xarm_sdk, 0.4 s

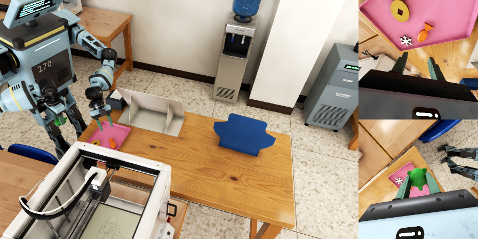R 391 -265 259, 0 -1 -100, -98 18 0, 39. L 536 -94 138, 44 -21 -87, 41 91 -1, 53. Base. Camera 1346 -840 1219, -31 65 -69, 88 47 6
right.set_servo_cartesian([391.4, -264.6, 259.0, -179.9, -0.4, -100.3])
right.set_gripper_position(302)
left.set_servo_cartesian([535.8, -93.9, 138.0, -179.3, 29.2, 156.3])
left.set_gripper_position(406)
base.move(0.0, 0.0, 0.0)

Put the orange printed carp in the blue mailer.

right.set_servo_cartesian([392.8, -262.9, 258.6, -180.1, -0.6, -100.2])
right.set_gripper_position(282)
left.set_servo_cartesian([562.5, -93.9, 76.1, -179.4, 29.8, 155.9])
base.move(0.0, -0.1, 0.0)
